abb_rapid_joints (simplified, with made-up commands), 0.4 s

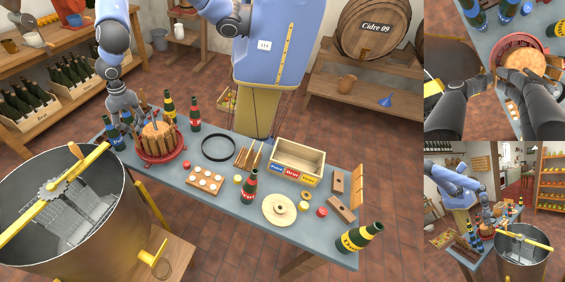R joints -28 133 10 108 -54 28 -7, 673 -564 222, -1 -1 -100, -75 66 0, 3, tips 0 -13 177, 15 13 178, -15 13 178. Torso joints 609. Base. Camera 1216 -145 824, -65 -10 -75, -17 99 1
MoveAbsJ [-28.3,133.3,9.8,107.5,-54.4,27.6,-7.3], v10, fine, tool0;
g_MoveTo 3.2;
Set_thumb [0.0,-12.7,176.6];
Set_index [15.2,13.2,178.1];
Set_middle [-15.2,12.7,177.9];
Set_torso [608.8];
Set_base [0.0,0.0,0.0];

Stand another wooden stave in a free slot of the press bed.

MoveAbsJ [-28.6,132.9,9.7,107.8,-54.0,26.8,-7.1], v20, fine, tool0;
g_MoveTo 0.0;
Set_thumb [0.0,-4.1,172.9];
Set_index [15.2,7.7,175.9];
Set_middle [-15.2,6.1,175.3];
Set_base [0.1,0.0,0.0];
